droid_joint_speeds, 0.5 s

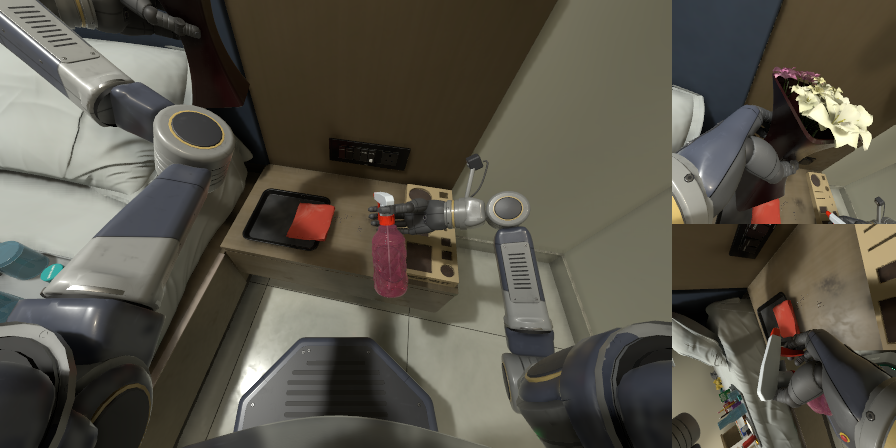R joints 65 29 -60 102 87 -84 82, 443 -97 227, -10 99 9, 55 13 -82, 53, tips 14 18 124, 21 87 126, 5 85 125, -12 81 122, -28 83 109. L joints 0 95 59 60 2 -114 8, 622 236 510, 3 -91 -42, -100 -3 -1, 45, tips 16 -19 124, 21 -79 125, 4 -79 125, -13 -79 121, -27 -79 109. Torso joints 152. Base. Head 0 54. Camera 106 0 651, 58 0 -82, 0 -100 0

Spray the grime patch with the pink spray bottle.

[0.35, -0.25, -0.14, -0.30, -0.15, -0.25, -0.42, 0.61, 0.002, -0.002, 0.000, 0.000, 0.000, 0.000, 0.000, 0.000, 0.000, 0.000, 0.000, 0.000, 0.000, 0.000, 0.000, 0.00, 0.00, 0.00, 0.00, 0.00, 0.00, 0.00, 0.68, 0.000, 0.000, 0.000, 0.000, 0.000, 0.000, 0.000, 0.000, 0.000, 0.000, 0.000, 0.000, 0.000, 0.000, 0.000, 0.001, 0.000, 0.000, 0.000, 0.00, 0.00]
